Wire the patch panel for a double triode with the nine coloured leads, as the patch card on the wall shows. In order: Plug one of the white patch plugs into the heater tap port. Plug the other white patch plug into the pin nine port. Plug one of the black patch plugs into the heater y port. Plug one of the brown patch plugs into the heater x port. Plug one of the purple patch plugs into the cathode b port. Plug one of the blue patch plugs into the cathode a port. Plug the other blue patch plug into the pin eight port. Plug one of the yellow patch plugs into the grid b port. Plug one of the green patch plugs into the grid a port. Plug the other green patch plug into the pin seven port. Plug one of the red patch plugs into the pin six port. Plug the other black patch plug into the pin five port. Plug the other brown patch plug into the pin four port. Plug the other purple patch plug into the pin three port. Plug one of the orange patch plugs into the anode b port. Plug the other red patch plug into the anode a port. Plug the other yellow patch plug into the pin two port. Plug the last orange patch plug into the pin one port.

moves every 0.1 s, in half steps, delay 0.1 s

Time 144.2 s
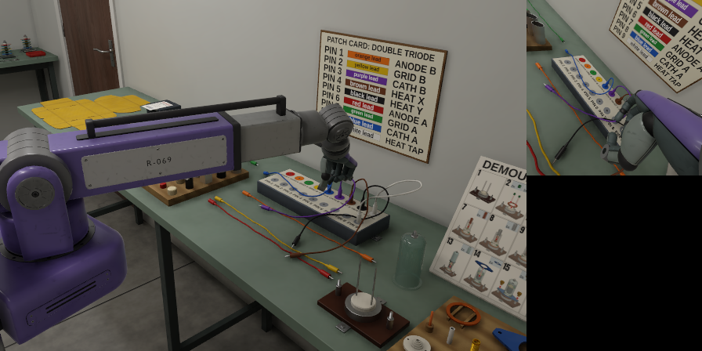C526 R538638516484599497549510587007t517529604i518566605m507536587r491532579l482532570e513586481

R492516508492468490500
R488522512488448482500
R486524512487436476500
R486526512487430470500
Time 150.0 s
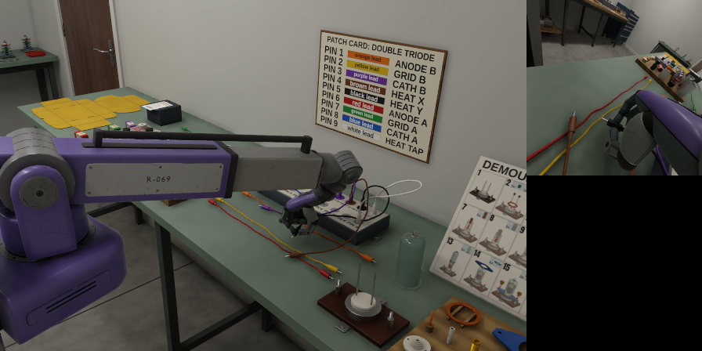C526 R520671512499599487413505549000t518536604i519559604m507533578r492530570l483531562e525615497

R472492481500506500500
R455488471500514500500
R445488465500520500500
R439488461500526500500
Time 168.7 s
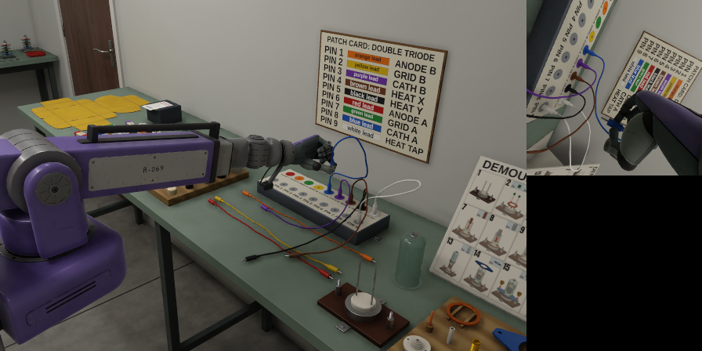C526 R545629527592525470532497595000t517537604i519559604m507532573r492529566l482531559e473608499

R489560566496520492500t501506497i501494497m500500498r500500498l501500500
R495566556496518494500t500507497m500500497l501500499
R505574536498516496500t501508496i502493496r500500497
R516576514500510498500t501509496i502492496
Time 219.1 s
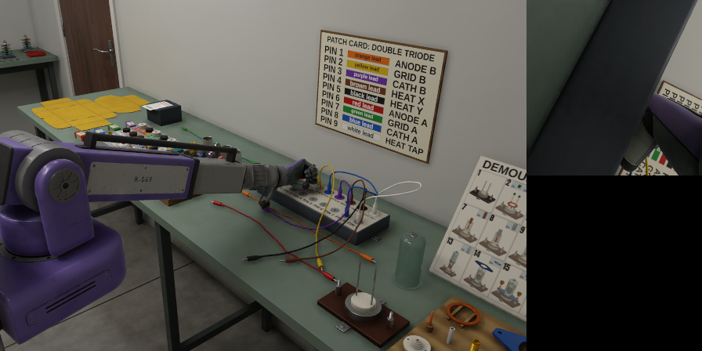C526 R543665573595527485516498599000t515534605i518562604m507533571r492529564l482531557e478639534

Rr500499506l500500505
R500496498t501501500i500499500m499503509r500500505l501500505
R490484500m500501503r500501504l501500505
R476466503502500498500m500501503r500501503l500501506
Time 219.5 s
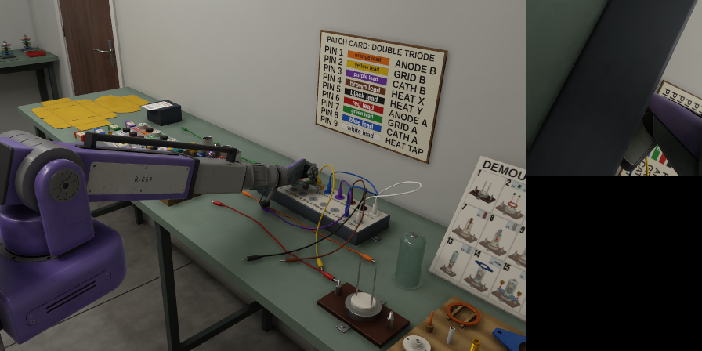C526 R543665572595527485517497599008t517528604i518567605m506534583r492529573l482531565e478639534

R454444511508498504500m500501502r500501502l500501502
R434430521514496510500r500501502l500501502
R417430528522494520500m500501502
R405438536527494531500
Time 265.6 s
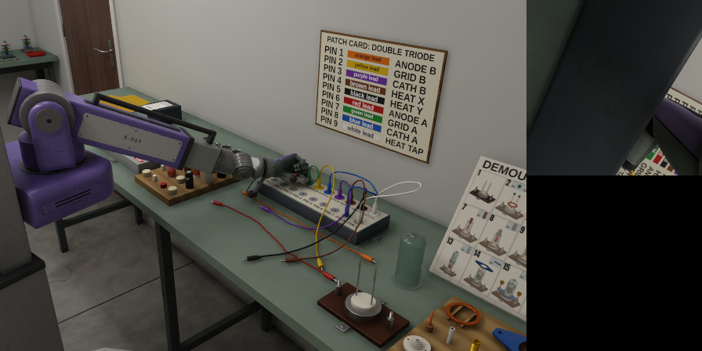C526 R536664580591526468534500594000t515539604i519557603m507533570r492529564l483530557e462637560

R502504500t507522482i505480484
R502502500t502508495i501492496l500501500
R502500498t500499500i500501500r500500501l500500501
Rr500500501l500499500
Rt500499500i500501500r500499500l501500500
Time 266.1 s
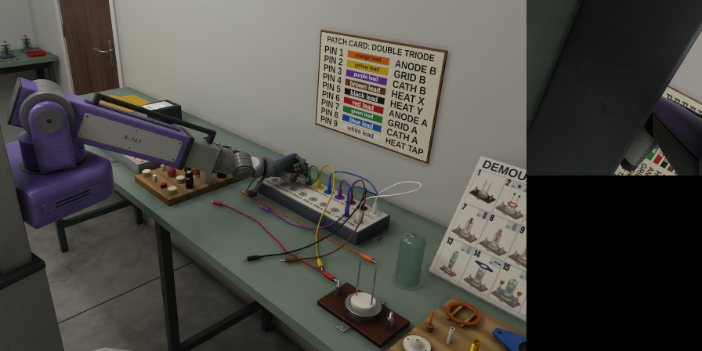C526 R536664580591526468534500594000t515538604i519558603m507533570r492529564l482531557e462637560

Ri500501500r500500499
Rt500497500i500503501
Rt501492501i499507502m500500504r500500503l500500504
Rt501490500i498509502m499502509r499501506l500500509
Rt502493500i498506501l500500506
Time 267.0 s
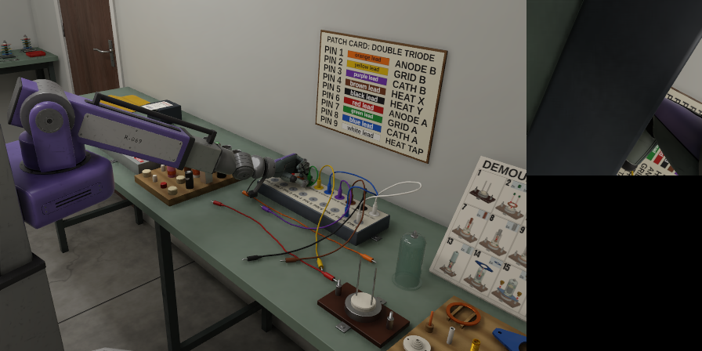C526 R536664580591526468534500594008t517528604i518567605m506535581r491531574l482531567e462637560

R441458523508500506500r500500502
R435450531518502512500m500501503
R457458527524504521500r500500501
R484472520527508527500m500500502
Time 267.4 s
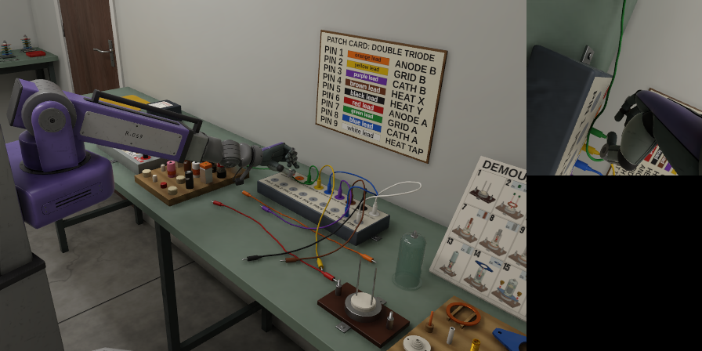C526 R525656585589534469535495594007t518529604i518567605m506536584r491532577l482532570e453629562

R500482516527508529500m500500502
R502484514527508527500
R500484508521506524500
R496486502515504524500
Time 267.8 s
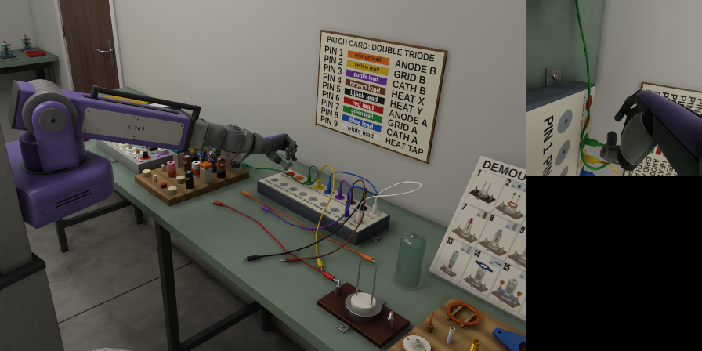C526 R524653588579555472542485590007t518529604i518567605m506536586r491532578l482532570e453620564

R492486500511504524500
R492486500511504528500
R490484500513506534500
R488480500515506546500
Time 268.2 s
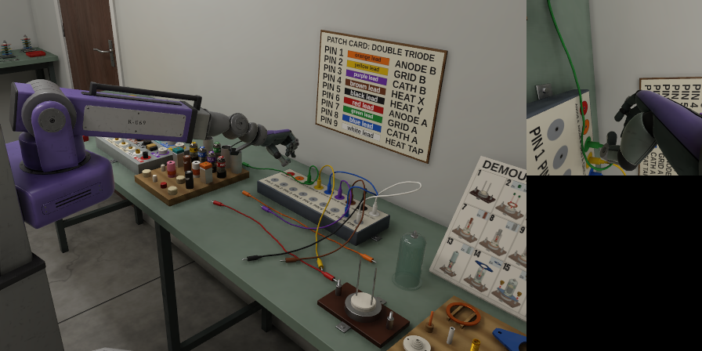C526 R522651589566571475547486587007t518529604i518567605m506536586r491532578l482532570e456612563

R484478502517508564500
R482476508516510578500
R486478512514512584500
R484480516518520574500
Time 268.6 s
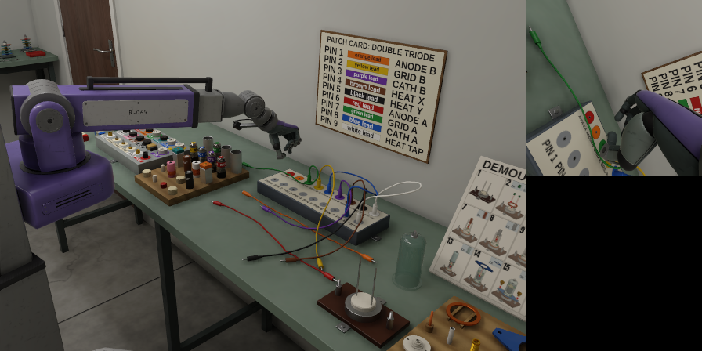C526 R517648590527594481556501583007t518529604i518567605m506536586r491532578l482532570e466599563

R478482522529532559500
R469492527533540539500
R469508527530538519500
R476514519520526506500
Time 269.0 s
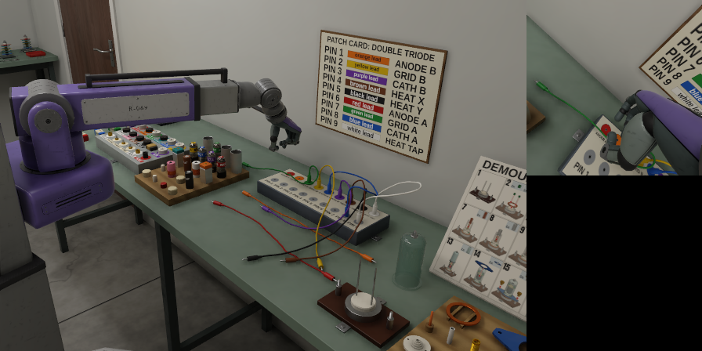C526 R511646595489599499570509571007t518529604i518567605m506536586r491532578l482532570e478592563

R488508510
R496502502
hold
hold
hold
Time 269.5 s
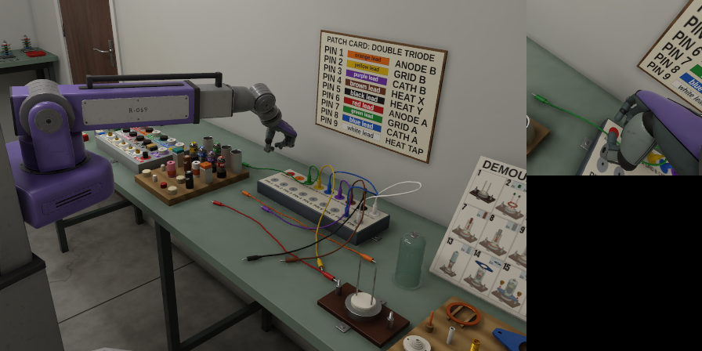C526 R509648598488599506576506565007t518529604i518567605m506536586r491532578l482532570e474595563

R500500500
R498500502 B499499500
R498498504 B499498500
R498498504 B498497500
R498498508 B498497500
R496498508 B498496500
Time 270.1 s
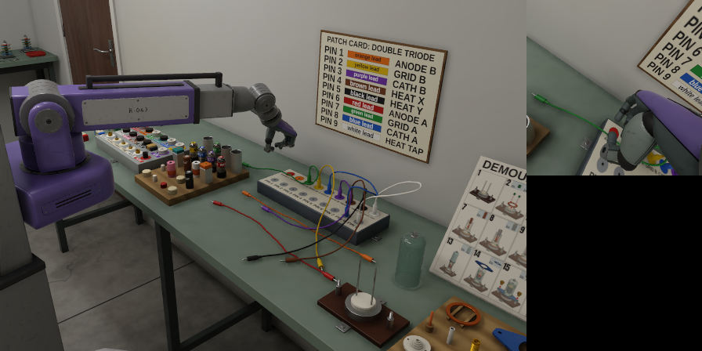C526 R509648598488599505576506565007t518529604i518567605m506536586r491532578l482532570e474595563

R496498510 B497495500
R496500512 B496495500
R496498512 B496494500
R494498516 B496493500
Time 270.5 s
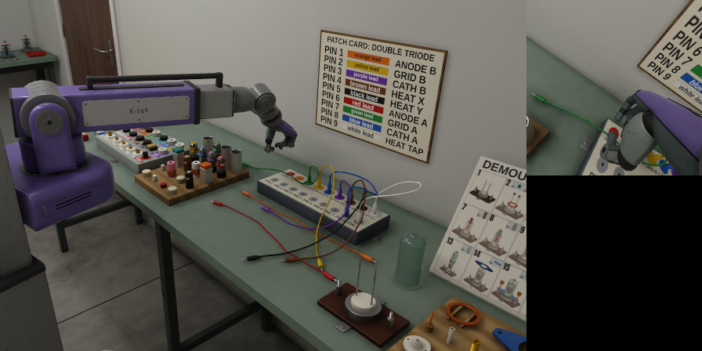C526 R509648598488599505576506565007t518529604i518567605m506536586r491532578l482532570e474595563

R494498518 B495492500
R494498518 B495492500
R494498518 B495492500
R494500522 B494491500
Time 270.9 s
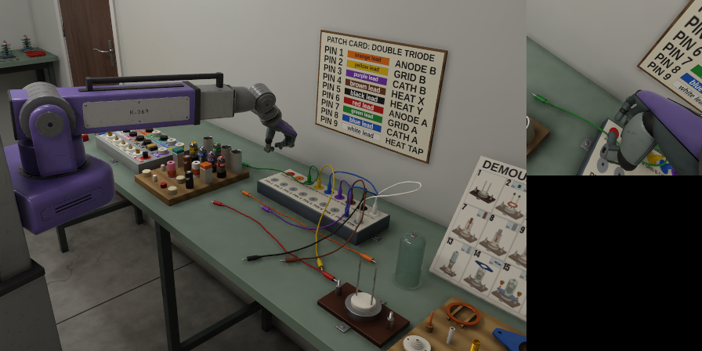C526 R509648598488599505576506565007t518529604i518567605m506536586r491532578l482532570e474595562

R491500524 B493490500
R491498524 B493490500
R491498524 B493489500
R491498528 B493489500
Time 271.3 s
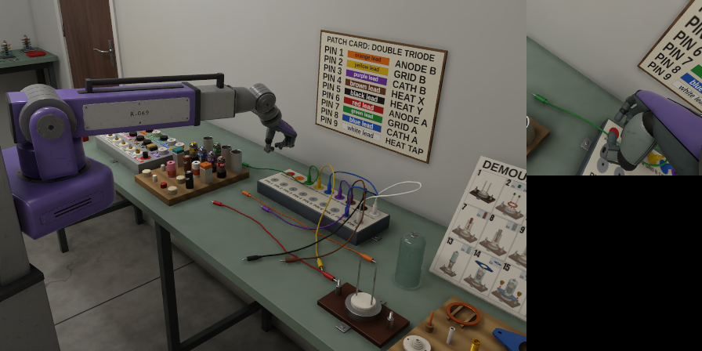C526 R509648598488599505576506565007t518529604i518567605m506536586r491532578l482532570e475595561

R489498528 B493488500
R489498528 B492488499
R489498528 B492487499
R489498530 B492487500
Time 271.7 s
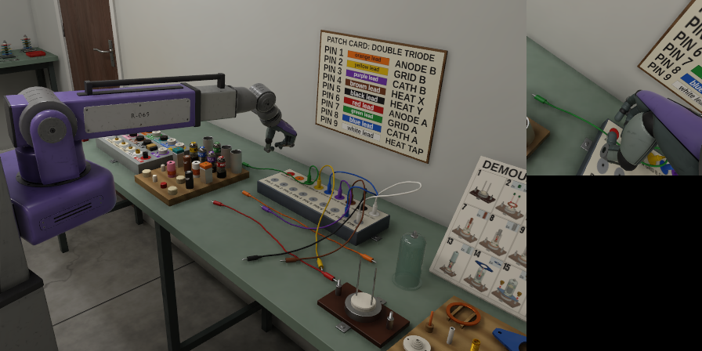C526 R509648598488599505576506565007t518529604i518567605m506536586r491532578l482532570e475595561

R489498532 B492487500
R489500532 B491487500
R487498534 B491486500
R489498532 B491486500
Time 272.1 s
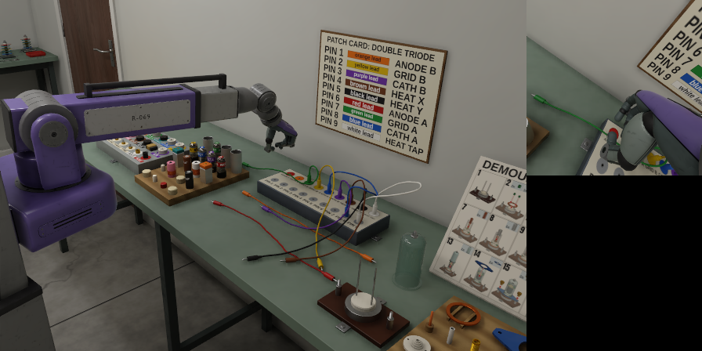C526 R509648598488599505576506565007t518529604i518567605m506536586r491532578l482532570e476595560

R489498534 B491485500
R489498534 B490485500
R489498534 B490485500
R487498536 B490486500
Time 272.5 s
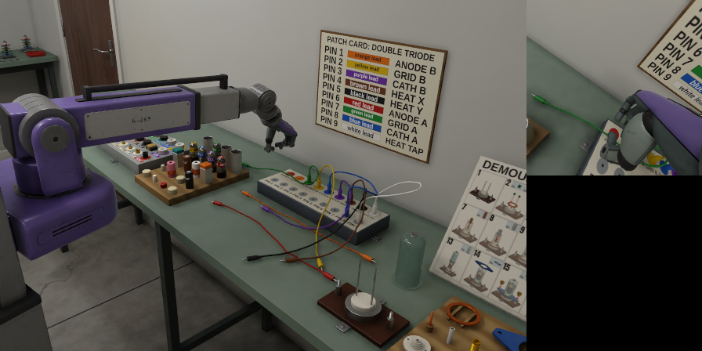C526 R509648598488599505576506565007t518529604i518567605m506536586r491532578l482532570e477595559

R487498536 B491486500
R489498534 B491485500
R489498534 B491485500
R489500534 B490485500
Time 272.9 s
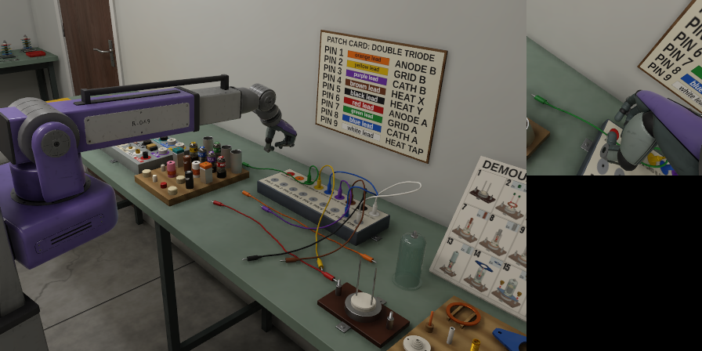C526 R509648599488599505576506565007t518529604i518567605m506536586r491532578l482532570e477595558

R487498536 B490485500
R487498536 B490485500
R489498534 B491486499
R489498534 B491486499
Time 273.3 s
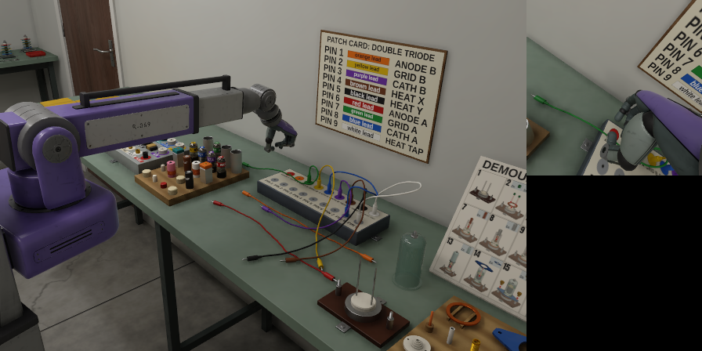C526 R509648598488599505576506565007t518529604i518567605m506536586r491532578l482532570e478595557

R489498532 B491486500
R489498530 B491486500
R487498530 B492487500
R489498530 B492487500
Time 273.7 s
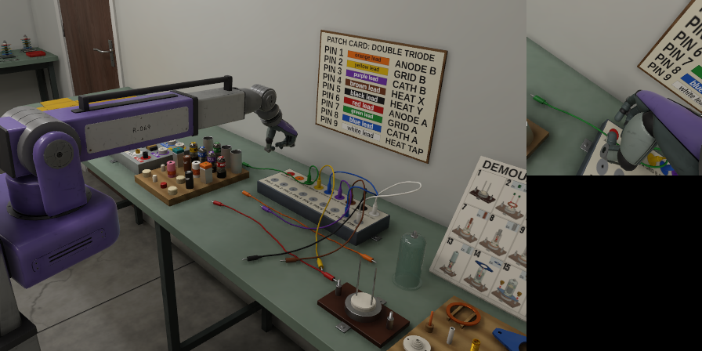C526 R509648598488599505576506565007t518529604i518567605m506536586r491532578l482532570e479595557

R489498530 B492487500
R491498528 B492488500
R491498528 B492488500
R491498526 B492488500
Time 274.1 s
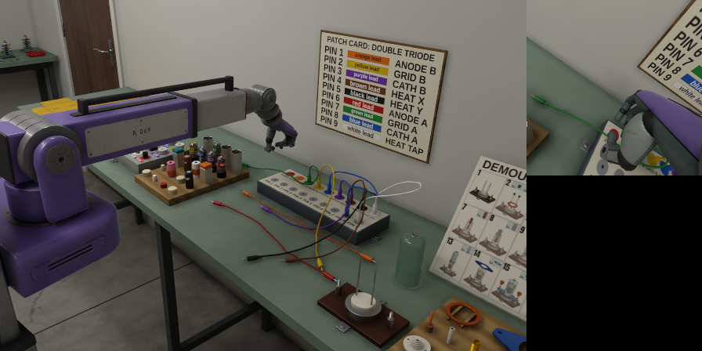C526 R509648599488599505576506565007t518529604i518567605m506536586r491532578l482532570e480595556

R491498524 B493489500
R491498524 B493490500
R491498524 B494490500
R492498522 B494490500
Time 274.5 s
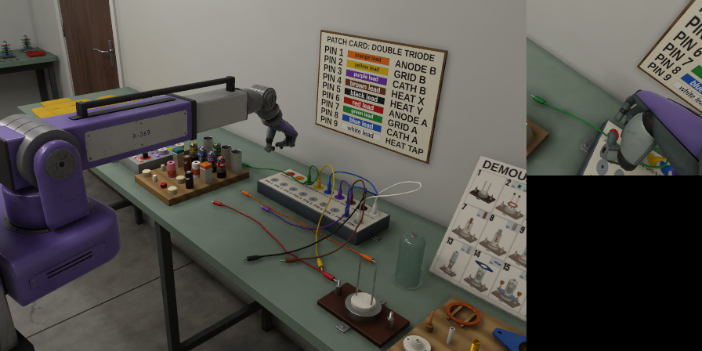C526 R509648599488599505576506565007t518529604i518567605m506536586r491532578l482532570e480595556

R494498518 B494491500
R494498518 B495492500
R494498516 B495493500
R494498516 B496493500
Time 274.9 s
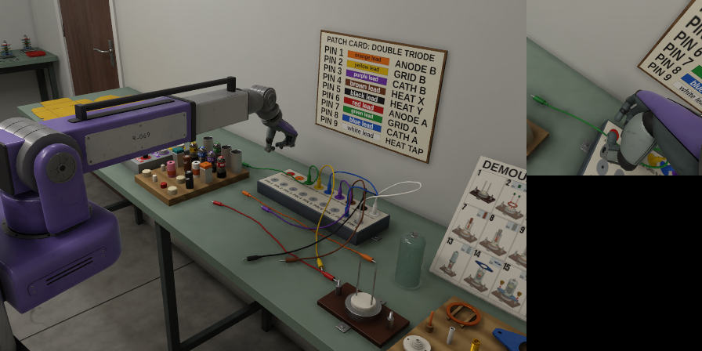C526 R509648599488599505576506565007t518529604i518567605m506536586r491532578l482532570e481595555

R494498514 B496494500
R496498512 B496494500
R496498510 B496495500
R496496508 B497496500
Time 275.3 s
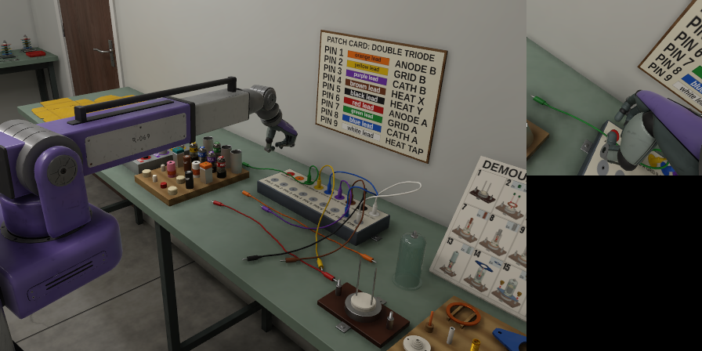C526 R509648599488599505576506565007t518529604i518567605m506536586r491532578l482532570e481595555

R498498506 B498497500
R498498506 B499497500
B499498500
R498498500
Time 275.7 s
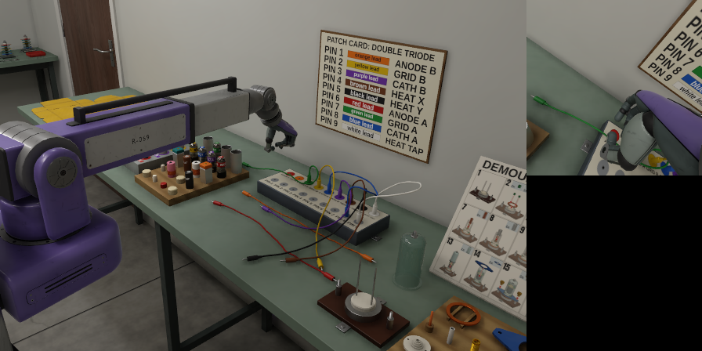C526 R509648599488599505576506565007t518529604i518567605m506536586r491532578l482532570e481595555

R498498500 B499499500
hold
hold
hold
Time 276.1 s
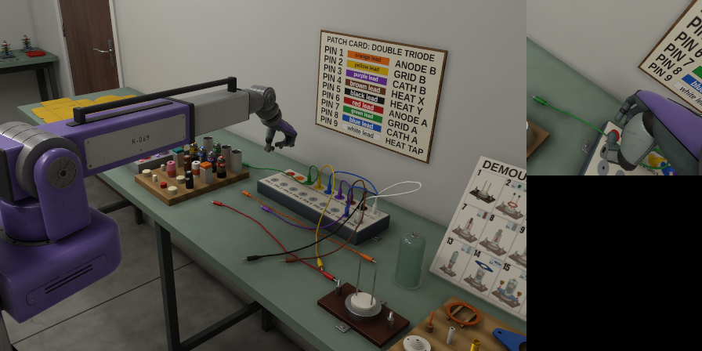C526 R509648599488599505576506565007t518529604i518567605m506536586r491532578l482532570e481595555

R490486514502498498500
R479474532504494498500
R465474555504490498500
R454482573504488498500
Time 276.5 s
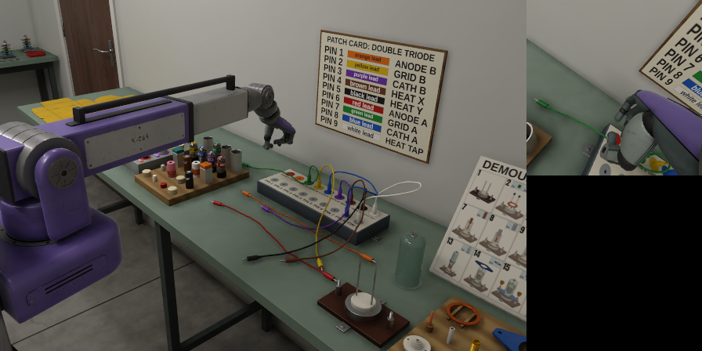C526 R507646602489599506575504566007t518529604i518567605m506536586r491532578l482532570e480594557

R448500583502488500500
R446516583500486502500
R448536579498488504500
R448550571498488504500
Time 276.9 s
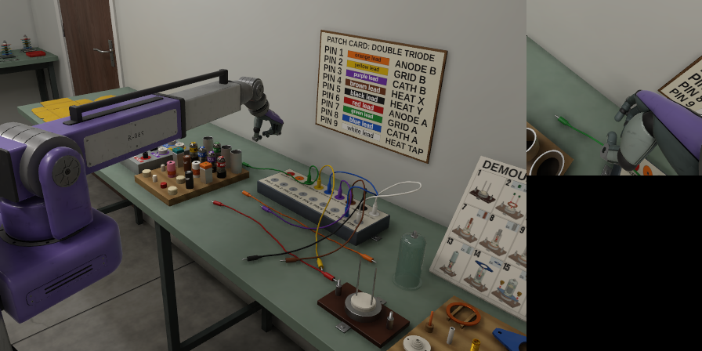C526 R497646618488599506569504573007t518529604i518567605m506536586r491532578l482532570e474594571

R453564559496490504500
R459574549494490504500
R465582539494492506500
R473588525494496506500
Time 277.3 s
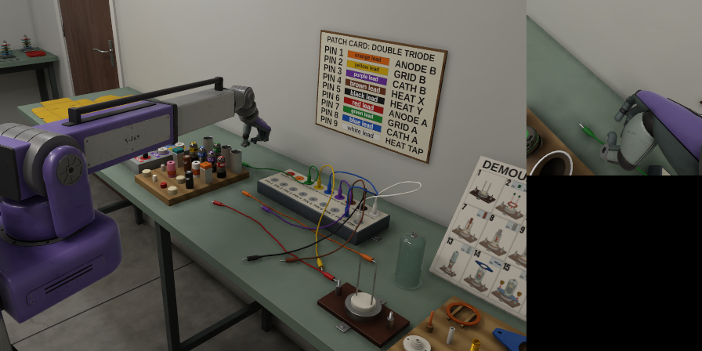C526 R487658631485599501563508577007t518529604i518567605m506536586r491532578l482532570e469604584

R484578512494498504500
R494560504496498502500
R500542498498500502500
R500526496
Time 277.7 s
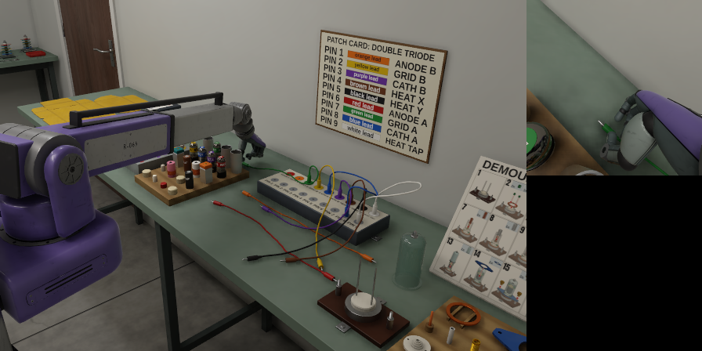C526 R484675635483598497560513579007t518529604i518567605m506536586r491532578l482532570e468617590

R500512496
hold
hold
R500502498t500501499i500499500
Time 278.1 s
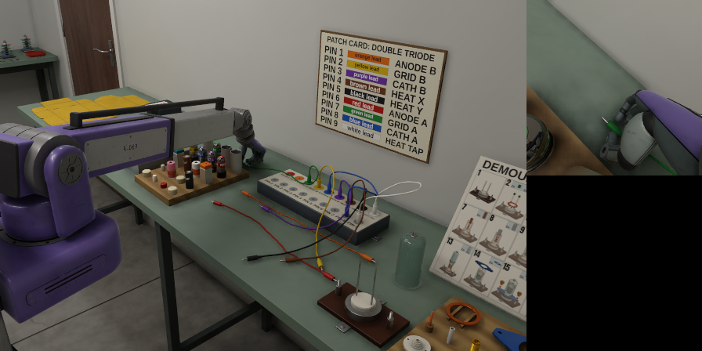C526 R484678635482598497561514578006t518529604i518566604m506536586r491532578l482532570e468620590

R500506498t500504499i500497499m500499498r500499497l501500499
Rt500506498i500495499m500498496r500499496l502499496
Ri500496499m500498496r500499496
Rt500504499i500497500m500498496r500499496l502499496
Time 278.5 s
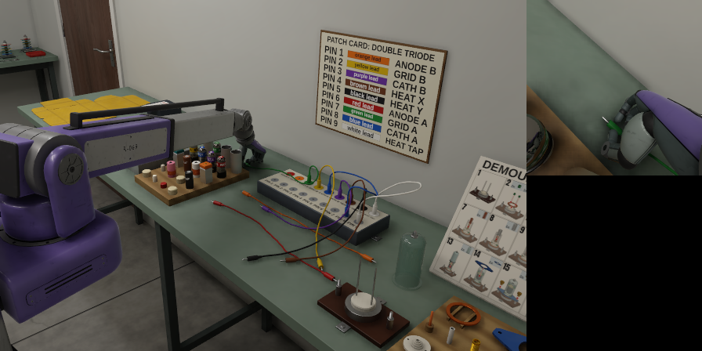C526 R484679635482598497561514578000t518534603i519561602m506535584r492531576l482532568e468621590

Rt500503499i500498500m500498496r500499496l502499496
Rt500503499i500498500m500499496r500499496l501499496
Rt500504499i500497500m500499496r500499496l501499496
Rt500505499i500497500m500499496r500499496l501500497
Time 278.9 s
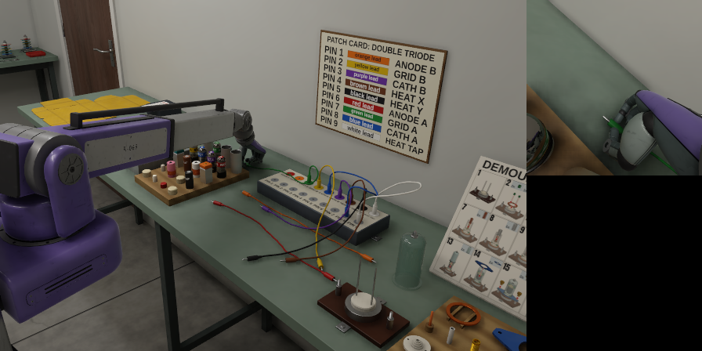C526 R484679635482598497561514578000t518536602i519559602m507533579r492530572l483530562e468621590

Ri500496500m500499496r500499496l501500497
R500498496m500499496r500499496
R500496496t501505498i501496499m500499496r500499496l500501498
R500492496m500500497r500500496
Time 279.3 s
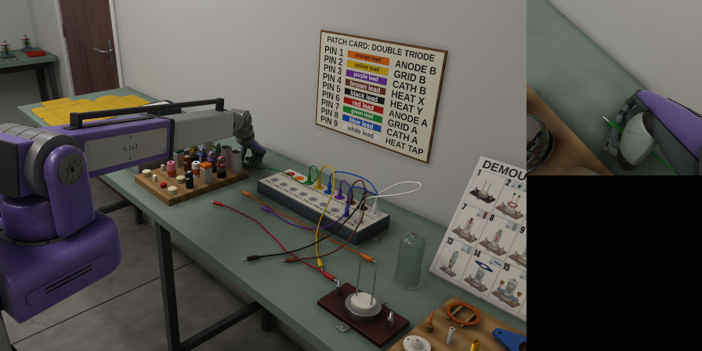C526 R484679635482598497561514578000t518537603i519559603m507532574r492528568l484530559e468621590

R500488498
R500480498i501495498m500501498r500500497l500500499
R500474498
R500470496
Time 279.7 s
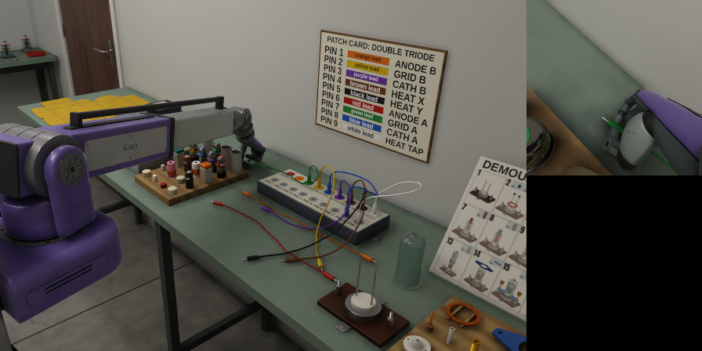C526 R484677635482598496561514578000t518537603i519559603m507532571r492528565l483531557e468619590

R500470496
R500474498
R502480498
R502488498
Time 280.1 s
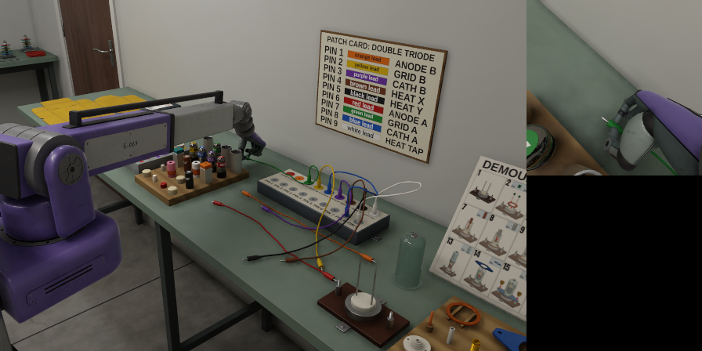C526 R483672635482598496561514578000t518537603i520559603m507532571r492528564l483531556e468615590

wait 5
R500496496
hold
hold
hold
R502480494502500500500
R506460490504500498500
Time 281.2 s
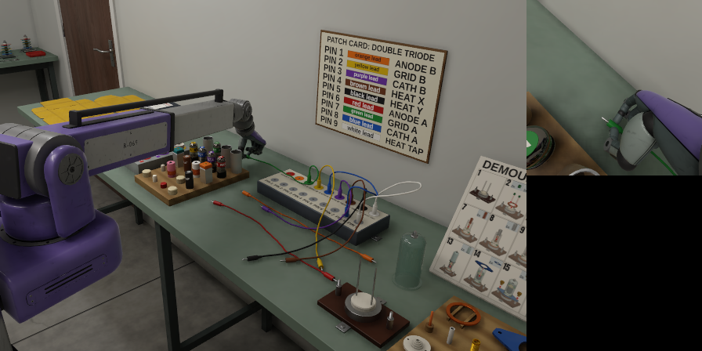C526 R484671635482598496561514578000t518537603i520559603m507532571r492528564l483531556e468614590

R512438480506502496500
R517426474508504496500
R521418470508504496500
R523418469508504496500
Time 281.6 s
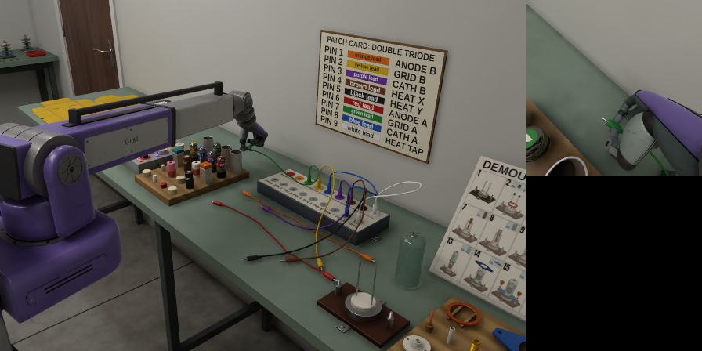C526 R486660632484599500562510578000t518537603i520559603m507532571r492528564l483531556e468605585

R525420467508504496500
R525422463508506496500
R525424459508506494500
R527426455508506494500
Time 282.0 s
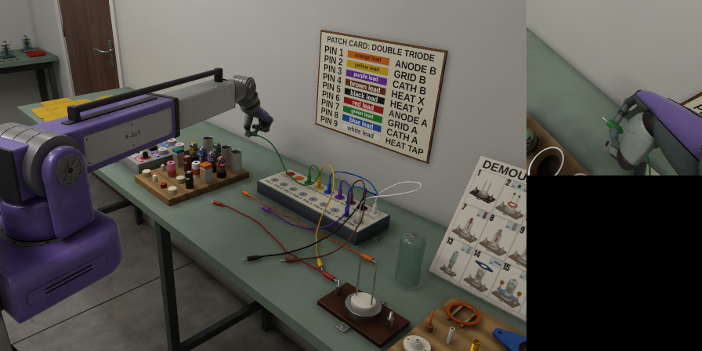C526 R491645626487599506565504576000t518537603i520559603m507532571r492528564l483531556e470593577

R529434447508508496500
R529440441508508496500
R529448435506508496500
R532454431506508496500
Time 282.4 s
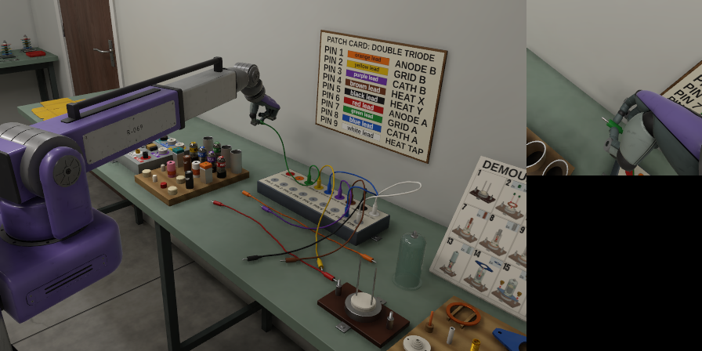C526 R497631616490599513569497573000t518537603i520559603m507532571r492528564l483531556e472583566

R532462427504510496500
R532466423504510494500
R530474421502506486500
R530480419501500474500
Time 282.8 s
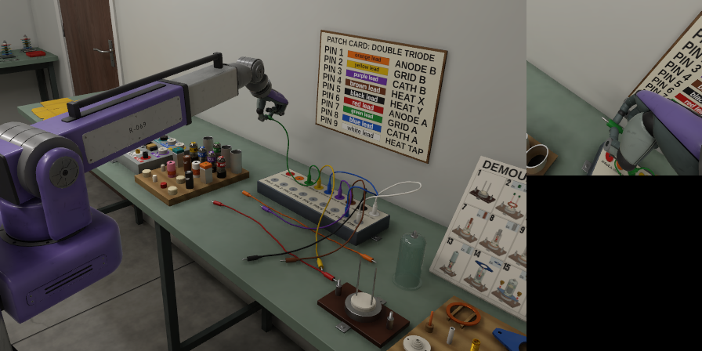C526 R503623603494598517573493568000t518537603i520559603m507532571r492528564l483531556e474578552

R528488421495494462500
R528494423491490452500
R528502429485490448500t501505498i500494497m500500499r500501498
R527508437481490446500
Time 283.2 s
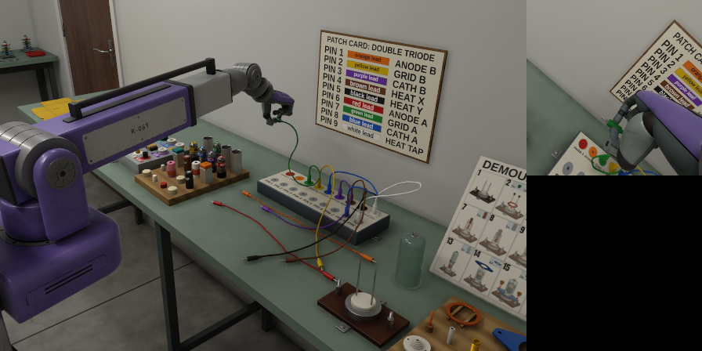C526 R510621587518597515567477571000t518537603i520559603m507532571r492528564l483531556e470579537

R527514443475492447500
R527520447471492447500
R527526453469494449500
R529532457465496451500
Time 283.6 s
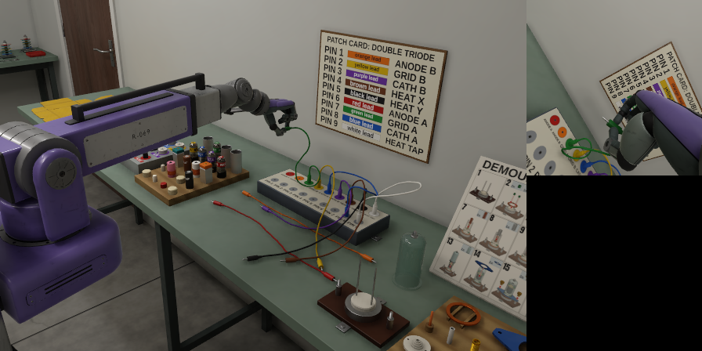C526 R517623574552586503551467579000t518537604i519558603m507532570r492529564l483531556e464587529

R529534461463498453500
R531538463459500455500
R531542463457502457500
R535548465457504459500
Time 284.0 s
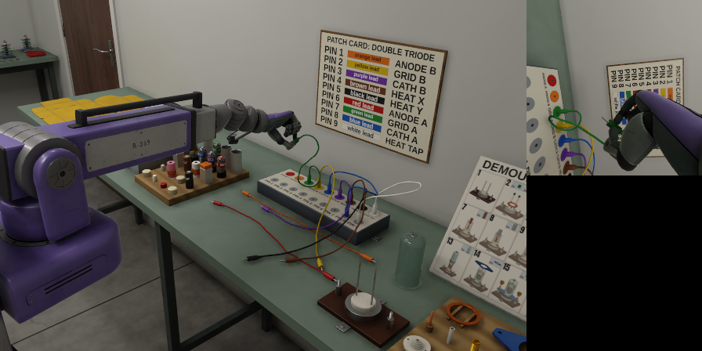C526 R524629566576563485539473588000t518537604i519558603m507532570r492529564l483531556e462600527

R537552463455506461500
R539558463455508463500
R533562467457510471500
R527564473460510479500
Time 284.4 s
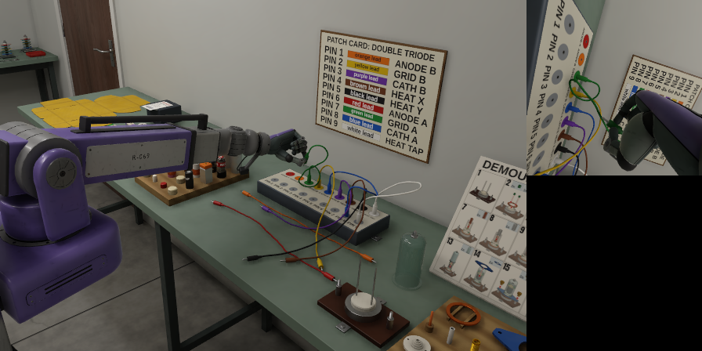C526 R532639558589533468537491592000t518537604i519558603m507532570r492529564l483531556e463615529

R525560475474508489500
R523552475
R521538476
R518526478t500507497
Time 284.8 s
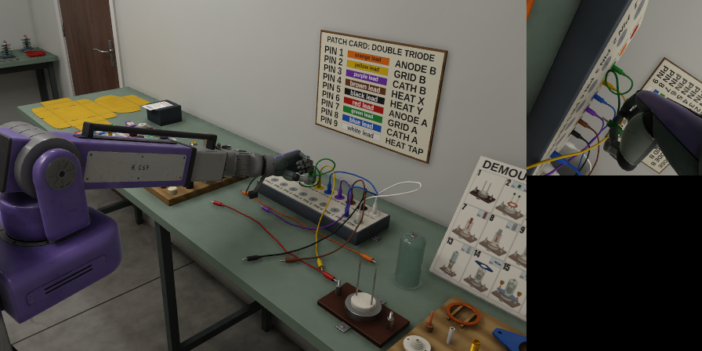C526 R537651553589517458542504591000t518537604i519558603m507532570r492529564l483531556e467629530

R521516474
R525512469
R527508465
R529504463
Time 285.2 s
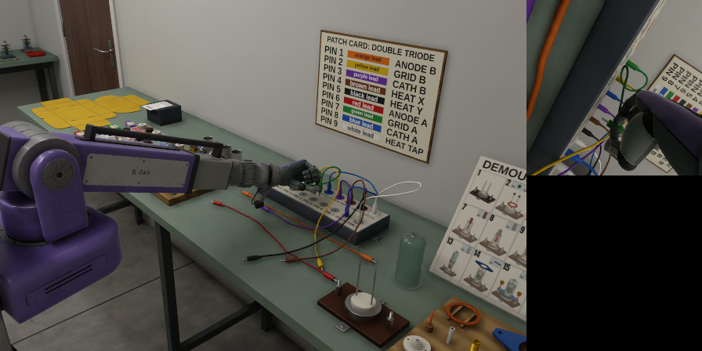C526 R541656548589517458542504591000t517537604i519558603m507532570r492529564l483531556e470633526

R529500463
R529498465
R525498469
R521498474
